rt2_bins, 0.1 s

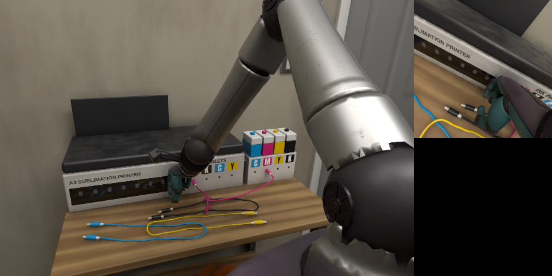R 608 24 837, 4 20 -98, 98 -21 0, 10, tips 18 29 107, 18 65 108, 6 44 75, -10 40 66, -21 39 60. Base. Camera -62 277 1296, 82 -45 -35, -48 -88 2

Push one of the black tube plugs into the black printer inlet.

0 126 132 122 130 129 130 229 128 128 128 128 128 128 128 128 128 128 128 128 128 128 128 128 128 128
